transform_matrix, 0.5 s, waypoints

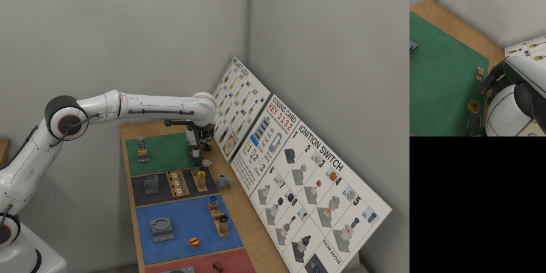R 741 -135 11, 2 3 -100, 71 71 3, 22, tips 24 36 154, 24 97 157, 9 62 105, -14 57 94, -30 56 85. Base. Camera -207 -997 800, 66 57 -49, 64 -76 -1
matrix: -0.706 0.708 0.021 0.741 0.708 0.706 0.026 -0.135 0.003 0.033 -0.999 0.011; gripper: 0.022; thumb: 0.024 0.036 0.154; index: 0.024 0.097 0.157; middle: 0.009 0.062 0.105; ring: -0.014 0.057 0.094; little: -0.030 0.056 0.085
base: 0.000 0.000 0.000

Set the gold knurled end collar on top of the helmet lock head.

matrix: -0.706 0.708 0.022 0.740 0.708 0.705 0.026 -0.134 0.003 0.034 -0.999 -0.003; index: 0.024 0.096 0.156
